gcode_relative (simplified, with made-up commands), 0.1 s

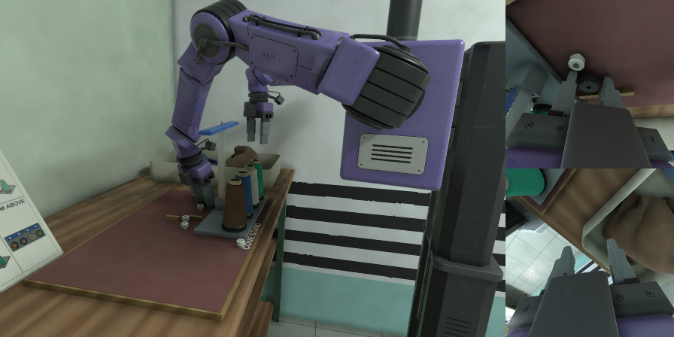R 454 -239 186, 0 0 -100, 91 -41 0, 50. L 520 -5 32, -12 -32 -94, 94 -34 -1, 38. Base. Camera 62 762 341, 37 -90 -23, -92 -38 3

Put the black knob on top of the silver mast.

T2 G91 G1 X0.8 Y-0.6 Z0.9 A0.2 B0.3 C0.0 S0.3
